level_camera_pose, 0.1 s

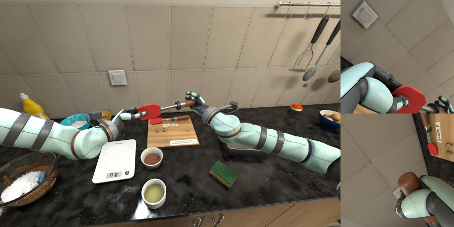R 73 233 475, -48 -71 51, -39 70 60, 0, tips 10 53 91, 18 34 60, 4 31 58. L -93 277 390, 95 -4 30, 29 -17 -94, 0, tips 13 -31 104, 18 -43 104, 4 -43 105. Base. Head -6 33. Camera 565, 0 59 81, 100 0 0
R518558369452429551461570560000t500500500i500500500m500500500 L477569348595496530529483406000t500500500i500500500m500500500 B500500500 E500500

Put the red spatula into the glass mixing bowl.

Rt503522480i499499495m500500498 L476570348595495531531527409000t504463477i498525484m501513493 E501500
